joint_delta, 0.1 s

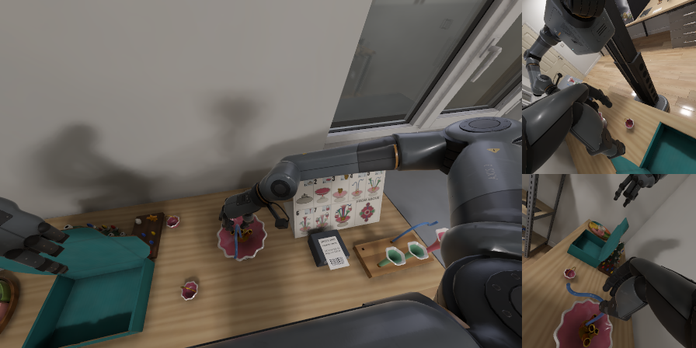R joints 73 64 -91 117 -81 26 155, 382 14 293, 0 11 -99, 16 98 10, 18, tips 17 30 124, 25 64 125, 6 64 125, -13 40 66. L joints 42 124 -50 121 151 -84 -110, 320 386 416, -1 0 -100, 46 89 0, 47, tips 17 -3 124, 27 -89 125, 6 -44 75, -13 -40 66. Torso joints 823. Base. Head -10 48. Camera 128 -14 796, 66 -12 -74, -18 -98 0

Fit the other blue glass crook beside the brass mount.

R492561525534551525449501t500500500i500501500m500500500r500499500 L500501501502500501501499t500500500i500500500m500500500r500500499 B500500500
